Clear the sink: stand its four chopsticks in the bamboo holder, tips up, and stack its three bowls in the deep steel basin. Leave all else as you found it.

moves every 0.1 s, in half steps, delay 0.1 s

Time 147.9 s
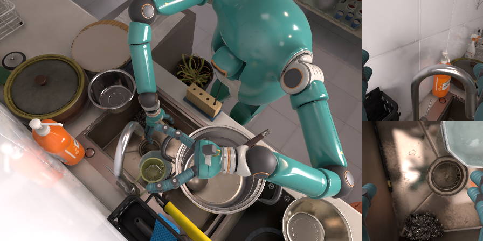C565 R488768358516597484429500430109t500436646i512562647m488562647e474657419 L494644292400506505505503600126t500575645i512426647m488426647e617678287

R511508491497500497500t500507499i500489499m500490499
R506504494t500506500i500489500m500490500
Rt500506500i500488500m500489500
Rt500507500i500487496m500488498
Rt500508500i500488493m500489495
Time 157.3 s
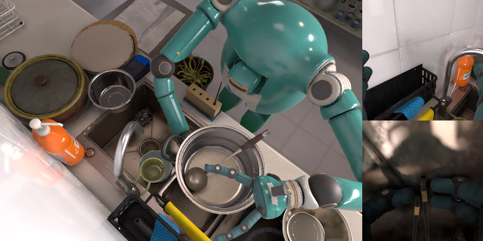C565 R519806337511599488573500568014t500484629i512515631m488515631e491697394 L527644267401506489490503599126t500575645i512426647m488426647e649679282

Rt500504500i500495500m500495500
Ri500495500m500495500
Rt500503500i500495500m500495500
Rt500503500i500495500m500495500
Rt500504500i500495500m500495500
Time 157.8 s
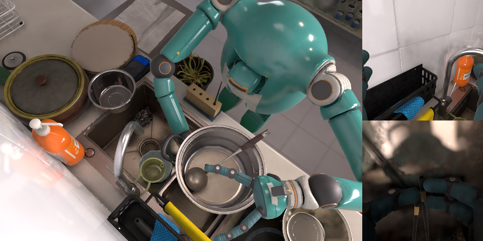C565 R519806337511599488573500568001t500490630i512508631m488507631e491697394 L527644267401506489490503599126t500575645i512426647m488426647e649679282

R500502500t500500499i500499500m500500499
Rt500501498i500498498m500500499
R500502500t500502497i500497497m500500498
Rt500504498i500497498m500498499
hold
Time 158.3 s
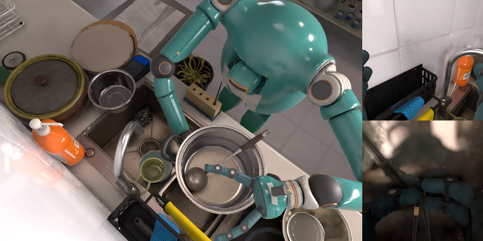C565 R519806337511599488573500568000t500490629i512507630m488506629e491697394 L527644267401506489490503599126t500575645i512426647m488426647e649679282

hold
R500498500t500503498
R500494500
R500494500
R500494500
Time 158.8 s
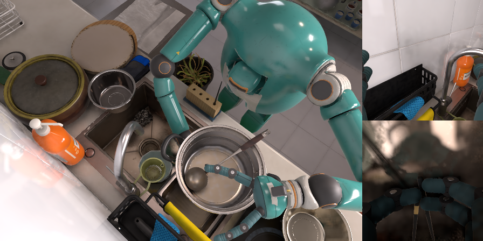C565 R519805337511599488573500568000t500490629i512508631m488504629e490696394 L527644267401506489490503599126t500575645i512426647m488426647e649679282

hold
hold
hold
R494500505
R490500512502498501500
R483502522
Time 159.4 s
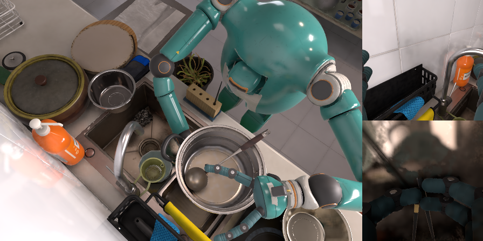C565 R518805338511599488573500568000t500490629i512508631m488504629e489696395 L527644267401506489490503599126t500575645i512426647m488426647e649679282

R476502530502496501500
R465500538501496502500
R462500541503494503500
R458500542505496504500e477484520
R455502543505496504500e479484521
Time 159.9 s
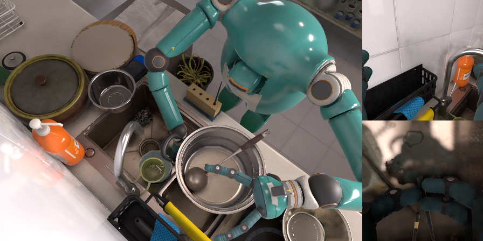C565 R509805348509599491570500571000t500490629i512508631m488504629e483693401 L527644267401506489490503599126t500575645i512426647m488426647e649679282

R454500540505496506500
R454500540505496506500
R452500540505496506500
R450500541506496506500
R450500539506498506500
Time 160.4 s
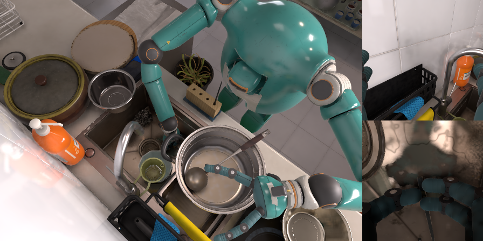C565 R498805358505600495568500574000t500490629i512508631m488504629e478690407 L527644267401506489490503599126t500575645i512426647m488426647e649679282

R451500537505498506500
R449502537505498506500e486488519
R449502537506496506500
R452500533506496506500
R457500531505498506500
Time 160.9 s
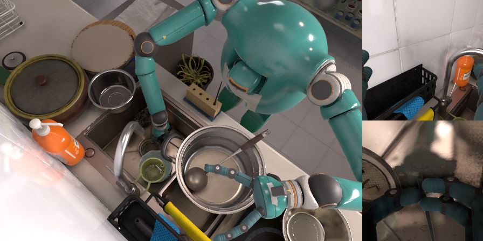C565 R484805368500600501566500576000t500490629i512508631m488504629e474687413 L527644267401506489490503599126t500575645i512426647m488426647e649679282

R470500522
R481500515501500502500
hold
R498500501
hold
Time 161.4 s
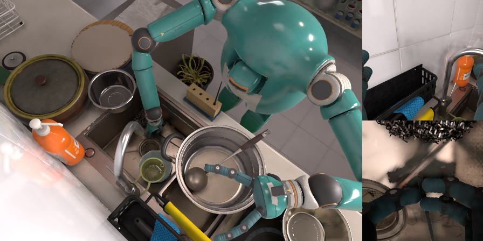C565 R478805373497600502565500576000t500490629i512508631m488504629e473687415 L527644267401506489490503599126t500575645i512426647m488426647e649679282

hold
R498500501502504501500
R497502503504508501500
R494504505503512503500
R492504506503516505500
R491504508505518506500
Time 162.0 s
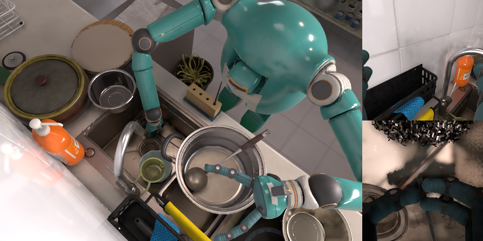C565 R477805373496600504570500571000t500490629i512508631m488504629e473687415 L527644267401506489490503599126t500575645i512426647m488426647e649679282

R492504506505516504500t500502499i500495498
R494502505505514504500
R494502505503510503500i500496498
Rt500501499i500499499
R498502501500502500500t500499500i500501500m500501500
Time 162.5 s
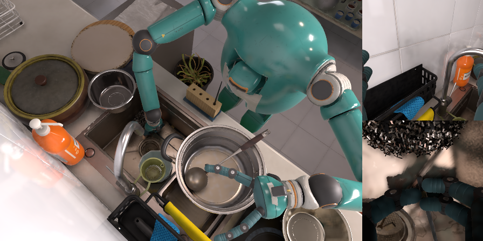C565 R475806375493599508578500562000t500490629i512507631m488504628e473688414 L527644267401506489489503599126t500575645i512426647m488426647e649679282

R498502501t500498500i500503500m500503501
Rt500496500i500504500m500504501
Rt500495500i500505500m500506501
Rt500494500i500508500m500513502
Rm500515503
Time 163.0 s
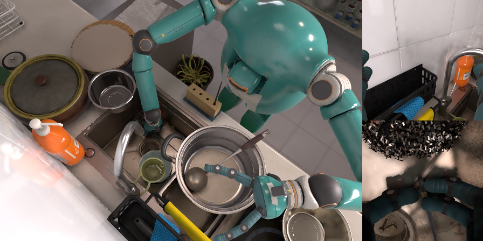C565 R475806375494599508579500562006t500486629i512512631m488507628e473688414 L527644267401506489490503599126t500575645i512426647m488426647e649679282

Rt500497500m500514503
Rm500512503
R500500500m500504501
R501492498m500497500e500488494
R503482497i500500499m500495500
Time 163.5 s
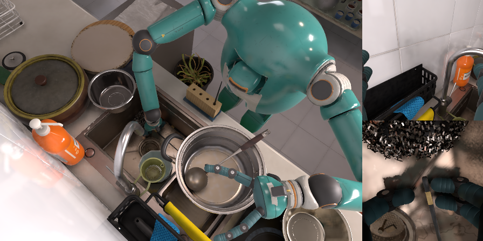C565 R475806375494599508579500562021t500482629i512517631m488522631e473687414 L527644267401506489490503599126t500575645i512426647m488426647e649679282

R507466492
R507452490499496498500
R511436476494488494500m500499500
R516424463490484491500
R521420452490484491500e494446500
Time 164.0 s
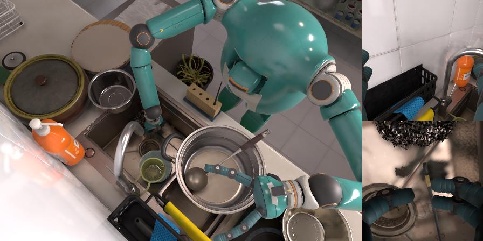C565 R477793371496600505575500566018t500482629i512517630m488518631e471677416 L527644267401506489490503599126t500575645i512426647m488426647e649679282

R523424446494486494500
R520442454497490497500
R516464467499500498500
R509484484501520498500
R502494494500540500500
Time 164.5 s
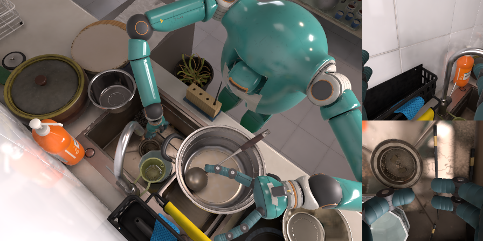C565 R483778360500600500571500570018t500482629i512517630m488517631e471669413 L527644267401506489490503599126t500575645i512426647m488426647e649679282

R501500498500564500500e501496496
R500500500500584500500
R500500500502592501500
R499500502502594501500e504496495
R500502500502594501500
